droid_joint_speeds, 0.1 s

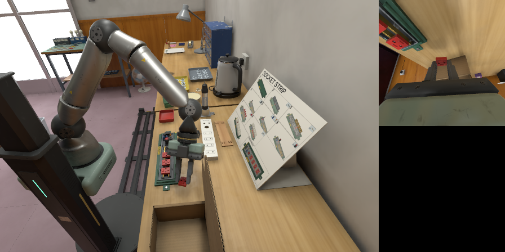R joints 63 33 -39 106 -20 49 -75, -108 -477 69, -57 7 -82, -14 -99 1, 25. Torso joints 367. Base. Camera -508 -584 575, 80 15 -58, 14 -99 -6

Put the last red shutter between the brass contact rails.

[-0.23, 0.14, -0.03, -0.20, 0.52, 0.88, 0.87, 0.82, 0.003, 0.000, 0.000, 0.00]
